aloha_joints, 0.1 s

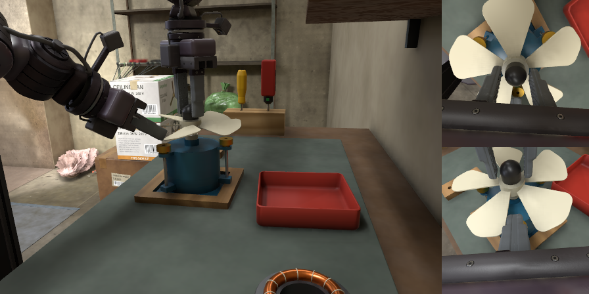R joints 52 57 -109 111 10 -11 54, 419 -57 986, 47 67 -57, 82 -58 0, 0. L joints 100 2 -130 88 -50 11 -133, 459 4 1016, 0 0 -100, 77 -63 0, 38. Torso joints 931. Base. Camera 656 -604 1131, -22 93 -29, 98 22 -3
[1.753, 0.038, -2.271, 1.535, -0.880, 0.198, -2.324, 0.35, 0.910, 0.995, -1.901, 1.940, 0.169, -0.196, 0.944, 0.00, 0.931, 0.000, 0.000, 0.000]

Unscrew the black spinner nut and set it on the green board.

[1.723, 0.055, -2.232, 1.521, -0.923, 0.177, -2.152, 0.00, 0.910, 0.994, -1.901, 1.940, 0.168, -0.196, 0.945, 0.00, 0.931, 0.000, 0.000, 0.000]
